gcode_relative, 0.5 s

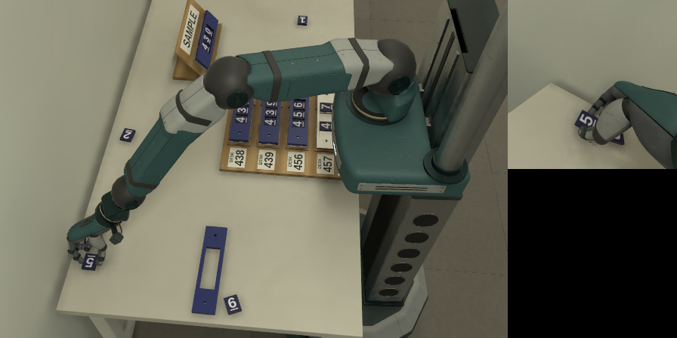R 722 269 795, 2 33 -94, 100 -7 0, 16, tips 15 23 124, 15 66 125, 6 43 71. Base. Camera 310 838 1989, 2 -58 -81, -100 -3 0

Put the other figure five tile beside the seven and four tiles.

G91 G1 X-2.1 Y-2.2 Z-1.6 A25.0 B-1.4 C-19.7 S1.3
M100 (thumb) 0.0 1.4 0.4
M100 (middle) 0.1 0.1 -4.0
